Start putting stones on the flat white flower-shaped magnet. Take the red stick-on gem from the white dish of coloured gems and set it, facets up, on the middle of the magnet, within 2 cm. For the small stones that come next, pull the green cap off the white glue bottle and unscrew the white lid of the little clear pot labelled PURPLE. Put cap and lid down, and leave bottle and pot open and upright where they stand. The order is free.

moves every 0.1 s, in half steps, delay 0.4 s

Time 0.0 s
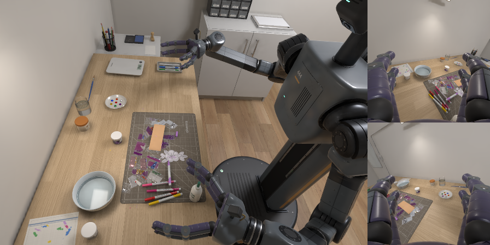C548 R499636482417507445446513583151t522413676i522587676m478587676r478413676e654667512 L508630306410507543543489590151t522588676i522412676m478412676r478588676e648685312

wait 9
R498500500t500501500i500499500m500499500r500501500
R489506498502500498500t500509500i500491500m500491500r500509500
R477512494505500495500t500512500i500488500m500488500r500512500
R462518491508500490500t500511500i500489500m500489500r500511500
R450524491510500488500t500508499i500490499m500490499r500510499
R441530488512498486500t500505500i500489500m500489500r500511500
R434532485514498485500t500505500i500489500m500489500r500511500
R432532486514500485500t500506500i500488500m500488500r500512500
R434532485514500485500t500508500i500489500m500489500r500511500
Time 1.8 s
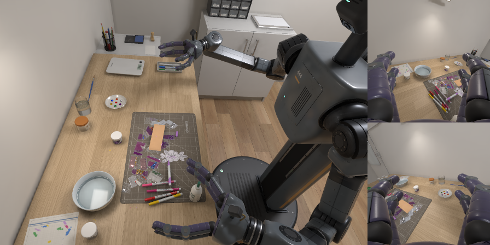C548 R493640480417514445446512584130t522425676i522574676m478574676r478426676e647662520 L509630306410507543543489590151t522588676i522412676m478412676r478588676e648685312

R434532484516500485500t500508500i500489500m500489500r500511500
R434532484514500485500t500508500i500488500m500488500r500512500e418422543
R443528488512500486500t500509500i500488497m500488497r500512497e427422536
R454524494510500488500t500509500i500488492m500488492r500512492e439442521
R459520495510500490500t500509500i500488485m500488485r500512485e445480502
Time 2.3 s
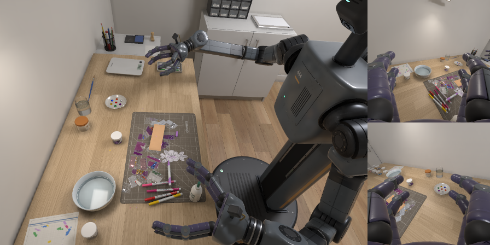C548 R473650476422533447446508584100t522437676i522556676m478556676r478444676e626647534 L508630306410507543542489590151t522588676i522412676m478412676r478588676e648685312

R458520491510500490500t500509500i500488483m500488483r500512483e444514484
R453524488508500490500t500512492i500489488m500490488r500511488e442534472
R449526489510500488500t500512487i500490494m500490494r500510494e438542462
R445528488512500486500t500512482i500491498m500491498r500509498e427542454
R438530485514500485500t500511487i500494499m500494499r500506499e420526453
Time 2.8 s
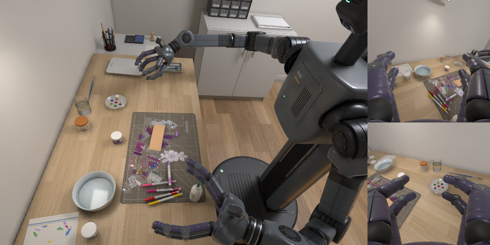C548 R461657474426546450447506584069t522449676i522537665m478537665r478463665e609638537 L509630306410507543542489590151t522588676i522412676m478412676r478588676e648685312

R434536484514500485500t500509493i500495500m500495500r500505500
R434538484514500485500t500507498i500495500m500495500r500505500
R440542482514500485500t500505499
R444546484514500487500t500505500
R450552483512500490500t500504500i500499500m500499500r500501500
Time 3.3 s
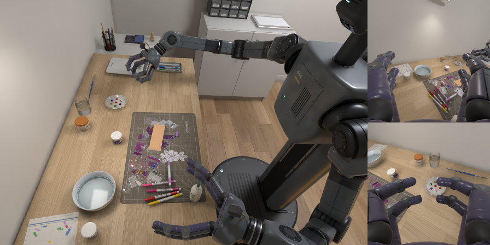C548 R444667470434560455446504584034t522470657i522524656m478524656r478476656e588647525 L508630306410507543542489590151t522588676i522412676m478412676r478588676e648685312

R458558483510500490500t500505498i500495497m500495497r500505497
R469558485507502493500t500503500i500499500m500499500r500501500
R479552487505502495500t500503498i500496498m500496498r500504498
R486538492504500497500t500506497i500492496m500491496r500508496
R491526496504500499500t500501501i500502501m500502501r500498501
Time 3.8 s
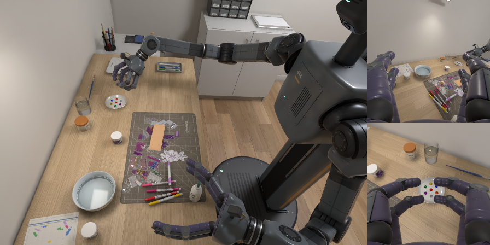C548 R430679466442572461446501584024t522477656i522520656m478520656r478480656e570646512 L508630306410507543542489590151t522588676i522412676m478412676r478588676e648685312

R496512499
hold
hold
hold
R493514497500500498500
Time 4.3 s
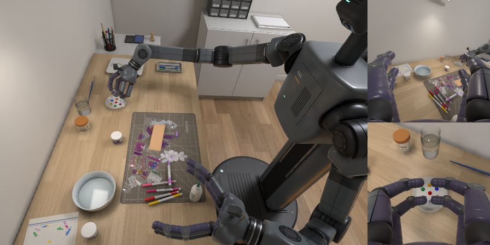C548 R426690463445575464446500584014t522482654i522515654m478515654r478485654e566647506 L508630306410507543543489590151t522588676i522412676m478412676r478588676e648685312

R484528493
R482536491
R482536491
R489528496
R496520499
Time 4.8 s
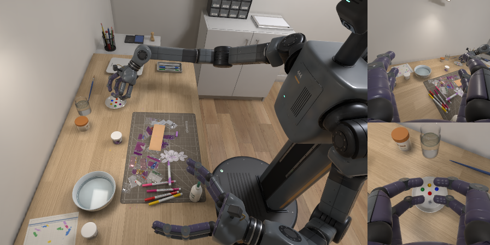C548 R425692463445576464446500584019t522481656i522519656m478519656r478481656e565647504 L509630306410507543543489590151t522588676i522412676m478412676r478588676e648685312

R500516502
R500514500
hold
hold
hold
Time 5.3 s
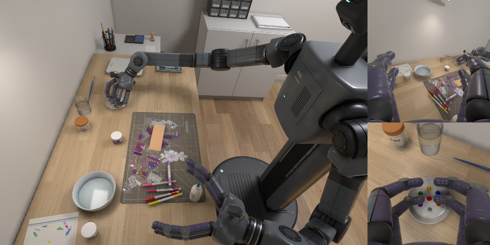C548 R422700462445576464446500584019t522481656i522519656m478519656r478481656e563648500 L508630306410507543543489590151t522588676i522412676m478412676r478588676e648685312

R502506500t500505500i500496501m500497501r500503501
Rt500506500m500496501r500504501
Ri500495500m500496501r500504501
R500504500t500504500i500494499m500495500r500505500
Rt500503500i500494499m500495500r500505500
Rt500503500i500495500m500495500r500505500
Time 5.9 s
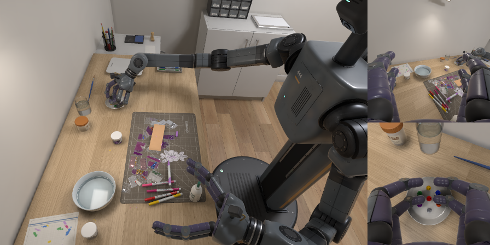C548 R422701461445576465446500584016t522483656i522518656m478518656r478483656e563648500 L509630306410507543543489590151t522588676i522412676m478412676r478588676e648685312

Rt500504500i500495500m500499500r500501500
Rt500504499i500495500m500500499r500500499
Rt500504500m500500499r500500499
R500498500t500500499i500499499m500497499r500503499
R500490500i500498498m500496499r500504499
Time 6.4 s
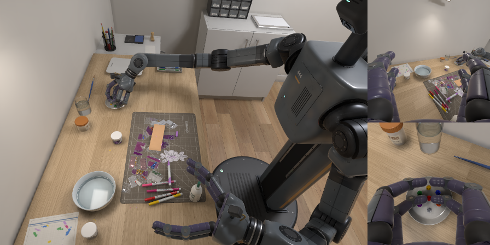C548 R422701462445576465446500584002t522489656i522510656m478513657r478487657e563648500 L509630306410507543543489590151t522588676i522412676m478412676r478588676e648685312

R500480500t500501498m500495498r500505498
R500474500i500497499m500495498r500505498
R500472500
R500476500i500498499
R500486500
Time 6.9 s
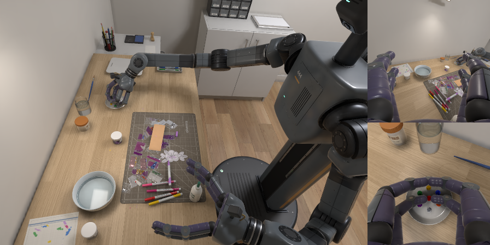C548 R421700461445576465446500584000t522491656i522508656m478513656r478487656e563648501 L508630306410507543543489590151t522588676i522412676m478412676r478588676e648685312

hold
hold
R510482490e507506505 Lt500496500i500504500m500504500r500496500
R524462477i500498499 L502500500t500488500i500512500m500512500r500488500
R540448462500498500500 L509508503t500488500i500512500m500512500r500488500
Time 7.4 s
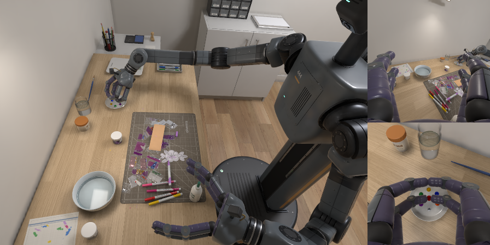C548 R421694461445576465446500584000t522491655i522507656m478513657r478487657e563646502 L508630306410507543543489590151t522588676i522412676m478412676r478588676e648685312

R554442450500496500500 L515516505498502498500t500491500i500511500m500511500r500489500
R569456441 L524526508495504497500t500494500i500511500m500511500r500489500
R578476435500496498500 L530534509495506497500t500495500i500511500m500511500r500489500
R583492432500494498500 L537544512495506495500t500495500i500511500m500511500r500489500
R585500432500494498500 L539550515493506495500t500493500i500511500m500511500r500489500
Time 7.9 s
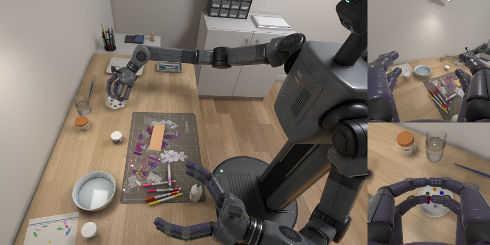C548 R428685455445575464445500584000t522491655i522507656m478513657r478487657e567647507 L509631307410507544543489590132t522576676i522424676m478424676r478576676e650685313

R587504431498494498500e534514518 L541552515493506495500t500492500i500511500m500511500r500489500
R587504429 L543550515493508495500t500492500i500511500m500511500r500489500
R585504432500496498500 L543550515493508493500t500491500i500512500m500512500r500488500
R585502432500494498500 L541552515493508493500t500491500i500512500m500512500r500488500
R585504432500494498500 L541552515493508495500t500491500i500505500m500505500r500495500
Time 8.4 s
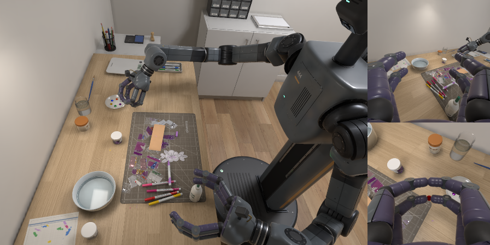C548 R450681437446576463442500582000t522491655i522507656m478513657r478487657e577649515 L519643310413513547547493588107t522566676i522440676m478440676r478560676e662684320

R585504432500496500500 L541552515493508495500t500491500i500505500m500505500r500495500
R585502432500496500500 L541552515493508493500t500490500e536486528
R585502432500494498500 L543550515495506493500t500498499i500507499m500507499r500493499
R583502432e506520489 L543550515495506493500t500488498i500521496m500521496r500479496
R583504430500496498500 L541552515493508493500t500498500i500503500m500503500r500497500
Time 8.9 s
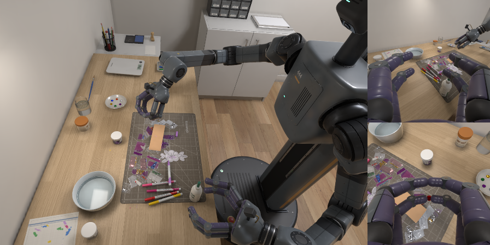C548 R473682419448575460439500580000t522491655i522507656m478513657r478487657e583651519 L531657314417521552552496585079t522553676i522455676m478455676r478545676e674680328

R580508427500496500500 L541552515493508495500t500497501i500494501m500494501r500506501
R570518424500496500500 L539550513493508495500t500502501
R541536421500496498500 L535542512495506495500
R511548425 L528536511495506495500i500498500m500498500r500502500
R496544442500498500500 L520528509
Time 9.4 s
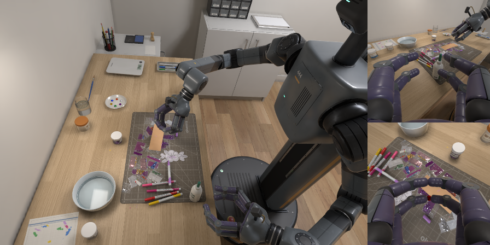C548 R497683400449575458437500577000t522491655i522507656m478513657r478487657e584655515 L542671319422528555557499582055t522542675i522467675m478467675r478533675e684675336

R493532463 L513518506497502496500
R495516485 L509508503
L504500501500502500500
L500500500
hold
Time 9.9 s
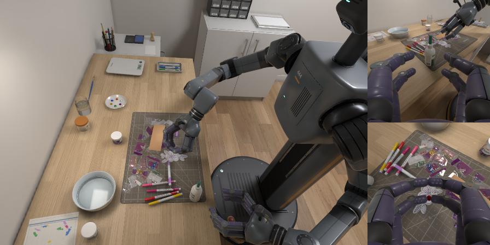C548 R503693381451576457435500576000t522491655i522507656m478513657r478487657e580663504 L550682321425533557561500580066t522543676i522458676m478458676r478542676e689671340

R500500500
hold
R500506500 L493504505
R498514500 L480514514
R498520500502498500500 L464528525
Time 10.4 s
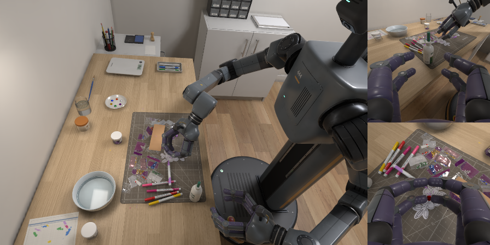C548 R503694380451575457435500576000t522491655i522507656m478513657r478487657e580663503 L551682322426534558561500579066t522543676i522458676m478458676r478542676e689671340

R498522500 L450540536
R498520500 L443540543e467524506
R500516502e510508498 L443530545e465524506
R500512502 L450518540e470520503
R500508500 L463512529e478516500
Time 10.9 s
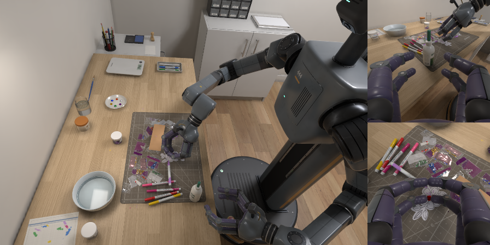C548 R503698380451576457434500575000t522491655i522507656m478513657r478487657e580664503 L544688327426534558561500579066t522543676i522458676m478458676r478542676e685674339

R500506500 L477506518e486510501
Rt500501500 L491502508
hold
Rt500501499
hold
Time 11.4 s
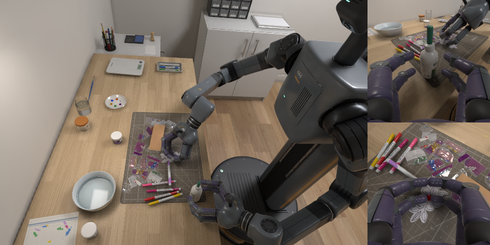C548 R503701380451576457434500575000t522491655i522507656m478513657r478487657e582665503 L532693336426534558561500579066t522543676i522458676m478458676r478542676e678679340

Rt500500499i500499499m500496498r500504498 Lt500495500i500505500m500505500r500495500
Rt500495500i500505500m500501499r500499499
Rt500489501i500512500m500506499r500493499 Lt500495500i500505500m500505500r500495500
Rt500489501i500514501m500508500r500491500 Lt500495500i500505500m500505500r500495500
Rm500509500r500491500 Lt500495500i500505500m500505500r500495500
Rm500507500r500493500 Lt500494500i500505500m500505500r500495500
Ri500502500m500505500r500495500 Lt500494500i500505500m500505500r500495500
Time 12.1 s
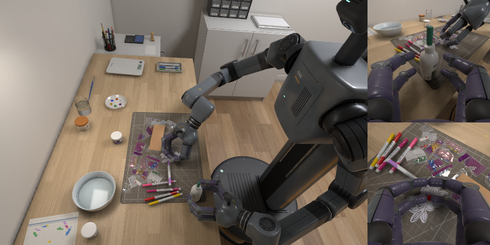C548 R503701380451576457434500575002t522488655i522509655m478514656r478487656e582665503 L532693336426534558561500579058t522539676i522461676m478461676r478539676e678679340

Lt500494500i500505500m500505500r500495500
Rm500502501r500498501 Lt500494500i500505500m500505500r500495500
Rm500501501r500499501 Lt500494500i500505500m500505500r500495500
Lt500494500i500505500m500505500r500495500
Rm500500501r500500501 Lt500500499i500501500m500501500r500495500
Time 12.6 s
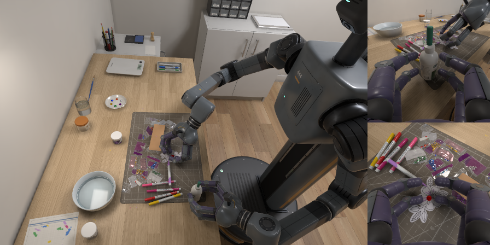C548 R503701380451576457434500575024t522478656i522522656m478523655r478477655e582665503 L532693336426534558561500579043t522530676i522468676m478468676r478532676e678679340

Rm500499501r500501501 Lt500496498i500506498m500505498r500495498
Lt500490496i500514495m500514495r500487495
Rr500501501 Lt500484495i500522493m500522493r500480493
Rm500499501r500501501 Lt500484495i500522493m500522493r500479493
Rm500498500r500502500 Lm500522493
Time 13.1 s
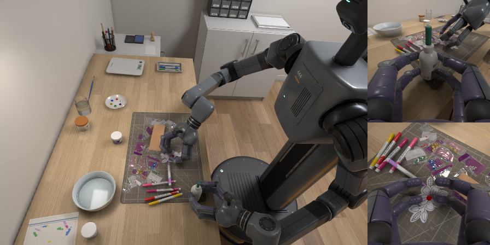C548 R503701380451576457434500575024t522478656i522522656m478524656r478476656e582665503 L532693336426534558561500579036t522526676i522471676m478472676r478527676e678679340

hold
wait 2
R500490498
R502470498498502498500
R512452486490514490500
R528446466477530476500 L500500500
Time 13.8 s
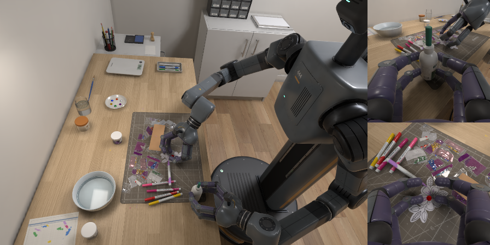C548 R503701380451576457434500575024t522478656i522522656m478522656r478478656e582665503 L532693336426534558561500579032t522525676i522473675m478473675r478526675e678679340

R542442450469542465500
R545442445466550459500
R545444443466552457500e506542422
R543450445466552457500e509542415
R537456447468554457500e509536413
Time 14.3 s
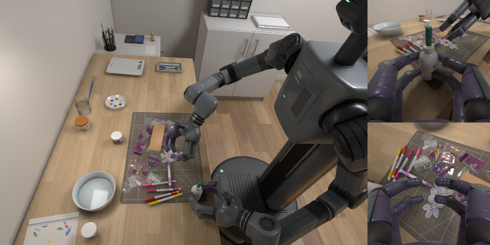C548 R508689374455577455452521585024t522478656i522522656m478521656r478479656e580669496 L532693336426534558561500579032t522525676i522473675m478473675r478526675e678679340

R530462450472554456500e505526414
R524468453473554454500e489506431
R522474453475554454500e468488457
R522476453475554454500e458480471
R520474454473552454500e470484467
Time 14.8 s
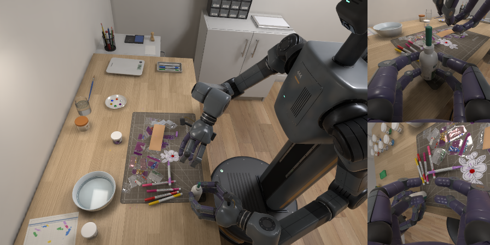C548 R519676359464579451513556582024t522478656i522522656m478521656r478479656e582678474 L532693336426534558561500579032t522525676i522473675m478473675r478526675e678679340

R520474456473552454500e487494460
R522472455473554452500e489494461
R520476456475554452500e491496463
R519480458475554452500e496498466
R512490463477552453500e513508461
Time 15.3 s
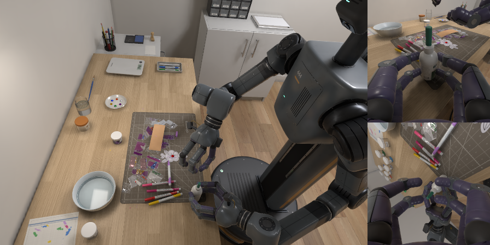C548 R525669346474581448572553545024t522478656i522522656m478521656r478479656e575675463 L532693336426534558561500579032t522525676i522473675m478473675r478526675e678679340

R503502471482550455500e515508469
R498510478484542458500e507504484
R498510486488532470500e508504488
R497506492493520483500
R499502496497508492500
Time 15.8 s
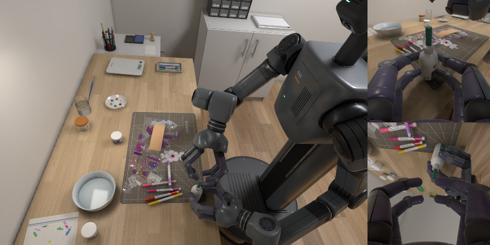C548 R530665335482579442598517492024t522478656i522522656m478521656r478479656e576676453 L532693336426534558561500579032t522525676i522473675m478473675r478526675e678679340

hold
hold
hold
R501514494
R501526486502498502500
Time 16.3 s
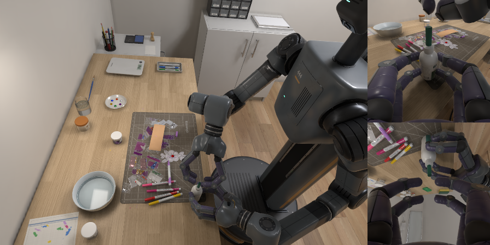C548 R529667333485579440597500475024t522478656i522522656m478521656r478479656e578677450 L532693336426534558561500579032t522525676i522473675m478473675r478526675e678679340

R500530488
R499526492
R502524498
R502520500
hold
hold
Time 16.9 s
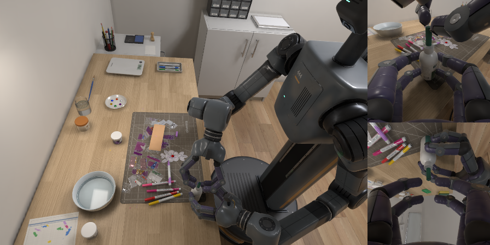C548 R529672331485579441597501476024t522478656i522522656m478521656r478479656e579677451 L532693336426534558561500579032t522525676i522473675m478474675r478526675e678679340

R500500500
hold
Rt500504500i500496500m500495500r500505500
Rt500505500i500495500
Ri500495500m500495500r500505500
Rt500504500i500495500m500495500r500505500
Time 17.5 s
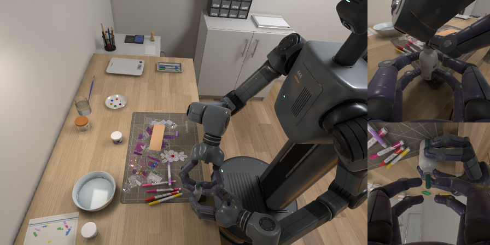C548 R529675331485579441597501476024t522478656i522522656m478521656r478479656e580678452 L532693336426534558561500579032t522525676i522473675m478473675r478526675e678679340

Ri500495500m500495500r500505500
Rt500503500i500495500m500495500r500505500
Rt500504500i500495500m500494500r500505500
Rt500499500i500499500m500495500r500505500
Rt500499499m500494499r500505499
